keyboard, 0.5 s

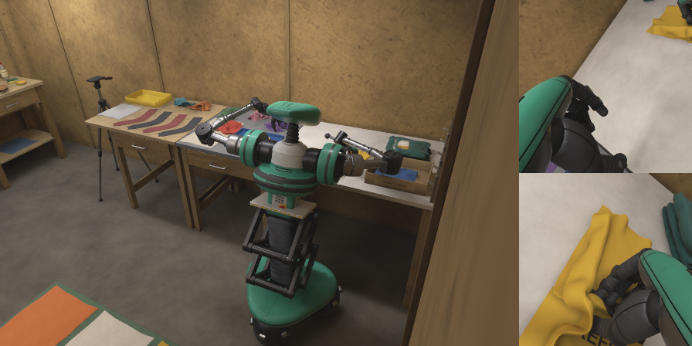R 451 1148 1928, 0 100 0, 72 0 69, 19, tips 15 26 125, 21 60 126, 4 61 126, -13 57 122, -28 58 109. L 70 963 2040, 15 99 8, -88 17 -45, 33, tips 15 -13 125, 15 -80 126, 6 -43 74, -10 -40 66, -22 -39 60. Base. Camera 1164, -3 53 85, 100 5 0

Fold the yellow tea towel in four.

R> x19 thumb 0 7 0 index 0 -6 -1 middle 0 -8 -1 ring 0 -7 0 little 0 -6 0
